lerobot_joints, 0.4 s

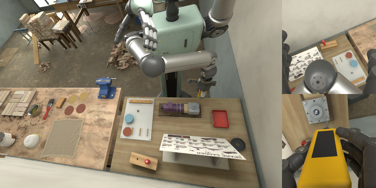R joints 111 -11 -102 104 -68 16 43, 339 139 238, -1 2 -100, -96 28 2, 35, tips 0 -31 144, 23 20 146, 0 22 146, -23 19 146. L joints 163 -1 -82 80 -78 24 -120, 387 -185 775, 69 -39 -61, -58 -80 -15, 126, tips 0 76 145, 23 -74 147, 0 -74 147, -23 -74 147. Torso joints 861. Base. Camera 778 -112 1087, -50 -15 -85, 5 98 -21
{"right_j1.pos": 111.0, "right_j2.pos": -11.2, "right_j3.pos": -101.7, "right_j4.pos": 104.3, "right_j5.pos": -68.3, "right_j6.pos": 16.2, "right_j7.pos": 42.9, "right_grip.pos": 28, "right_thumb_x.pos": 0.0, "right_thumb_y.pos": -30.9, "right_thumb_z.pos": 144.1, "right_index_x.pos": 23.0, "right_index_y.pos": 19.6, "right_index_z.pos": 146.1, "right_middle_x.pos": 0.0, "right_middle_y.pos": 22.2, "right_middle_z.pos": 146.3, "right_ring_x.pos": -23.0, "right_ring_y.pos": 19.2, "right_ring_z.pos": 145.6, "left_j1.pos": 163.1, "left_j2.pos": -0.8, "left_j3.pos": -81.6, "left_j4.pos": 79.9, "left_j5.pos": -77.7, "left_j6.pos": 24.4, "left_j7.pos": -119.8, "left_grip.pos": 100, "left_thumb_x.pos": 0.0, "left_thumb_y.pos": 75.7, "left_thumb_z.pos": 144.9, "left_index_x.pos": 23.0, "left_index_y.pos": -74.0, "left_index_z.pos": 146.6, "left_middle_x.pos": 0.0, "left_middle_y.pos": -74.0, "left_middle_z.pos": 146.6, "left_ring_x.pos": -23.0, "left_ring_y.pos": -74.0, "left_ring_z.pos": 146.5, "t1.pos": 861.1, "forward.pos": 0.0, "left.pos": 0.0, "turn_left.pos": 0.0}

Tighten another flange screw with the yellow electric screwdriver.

{"right_j1.pos": 109.9, "right_j2.pos": -11.7, "right_j3.pos": -102.6, "right_j4.pos": 104.4, "right_j5.pos": -67.8, "right_j6.pos": 14.8, "right_j7.pos": 43.7, "right_grip.pos": 16, "right_thumb_x.pos": 0.0, "right_thumb_y.pos": 4.1, "right_thumb_z.pos": 129.5, "right_index_x.pos": 23.0, "right_index_y.pos": 3.3, "right_index_z.pos": 140.0, "right_middle_x.pos": 0.0, "right_middle_y.pos": 1.7, "right_middle_z.pos": 138.7, "right_ring_x.pos": -23.0, "right_ring_y.pos": -1.1, "right_ring_z.pos": 137.1, "left_j1.pos": 163.1, "left_j2.pos": -0.8, "left_j3.pos": -81.6, "left_j4.pos": 80.0, "left_j5.pos": -77.7, "left_j6.pos": 24.4, "left_j7.pos": -119.7, "left_grip.pos": 100, "left_thumb_x.pos": 0.0, "left_thumb_y.pos": 75.7, "left_thumb_z.pos": 144.9, "left_index_x.pos": 23.0, "left_index_y.pos": -74.0, "left_index_z.pos": 146.6, "left_middle_x.pos": 0.0, "left_middle_y.pos": -74.0, "left_middle_z.pos": 146.6, "left_ring_x.pos": -23.0, "left_ring_y.pos": -74.0, "left_ring_z.pos": 146.5, "t1.pos": 861.3, "forward.pos": 0.2, "left.pos": 0.1, "turn_left.pos": 0.0}
